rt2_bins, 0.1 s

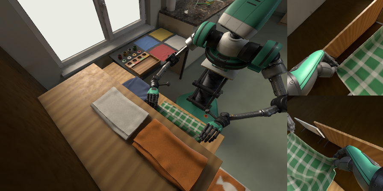R 703 -140 202, 67 50 -54, 44 32 84, 0, tips 17 53 123, 22 63 126, 3 45 125, -13 47 121, -28 49 109. L 682 184 205, 94 -6 -35, -33 22 -92, 0, tips 13 -49 122, 22 -52 126, 2 -51 128, -12 -47 122, -28 -49 109. Base. Camera 1042 139 949, -39 -43 -81, -69 72 -6

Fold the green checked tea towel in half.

0 124 128 126 127 130 128 255 128 128 128 128 128 128 128 128 128 128 128 128 128 128 128 124 127 125 128 128 128 255 128 128 128 128 128 128 128 128 128 128 128 128 128 128 128 128 128 128
